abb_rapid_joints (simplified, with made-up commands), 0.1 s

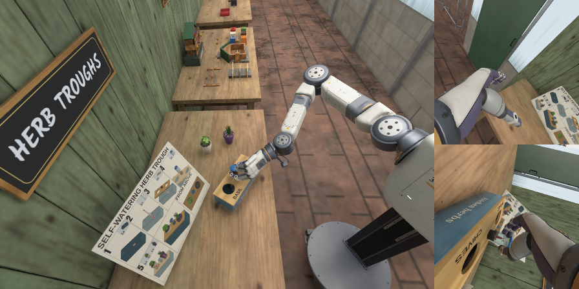R joints 54 94 -76 127 -1 -37 20, 519 -445 129, 64 -61 -46, 69 72 0, 26, tips 16 25 124, 23 67 125, 7 66 126, -10 43 56, -22 42 51. L joints 40 31 -12 132 34 -89 104, 558 158 314, 51 -77 -39, -80 -59 11, 96, tips 15 12 123, 21 -106 124, 4 -106 125, -13 -107 122, -28 -104 102. Torso joints 691. Camera 724 -16 859, -20 -62 -76, -91 40 -8
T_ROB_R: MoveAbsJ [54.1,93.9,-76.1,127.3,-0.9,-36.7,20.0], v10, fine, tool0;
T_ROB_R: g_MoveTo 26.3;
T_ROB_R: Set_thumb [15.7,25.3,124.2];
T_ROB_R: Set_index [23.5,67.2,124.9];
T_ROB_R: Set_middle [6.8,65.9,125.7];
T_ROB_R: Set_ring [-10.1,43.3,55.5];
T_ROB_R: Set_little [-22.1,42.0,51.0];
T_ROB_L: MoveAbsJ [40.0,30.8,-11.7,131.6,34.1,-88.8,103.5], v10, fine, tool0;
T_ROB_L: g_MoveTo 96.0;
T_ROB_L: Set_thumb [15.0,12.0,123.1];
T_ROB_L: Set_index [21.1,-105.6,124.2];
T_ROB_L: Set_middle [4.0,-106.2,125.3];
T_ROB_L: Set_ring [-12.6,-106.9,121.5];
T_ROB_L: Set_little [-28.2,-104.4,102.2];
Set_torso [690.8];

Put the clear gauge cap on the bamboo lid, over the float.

T_ROB_R: MoveAbsJ [53.3,93.5,-77.5,127.4,-7.0,-37.5,23.2], v60, fine, tool0;
T_ROB_R: g_MoveTo 11.4;
T_ROB_R: Set_thumb [16.5,42.1,119.8];
T_ROB_R: Set_index [22.5,60.2,123.1];
T_ROB_R: Set_middle [6.3,56.5,122.5];
T_ROB_R: Set_ring [-10.4,42.8,55.6];
T_ROB_R: Set_little [-21.3,41.2,50.9];
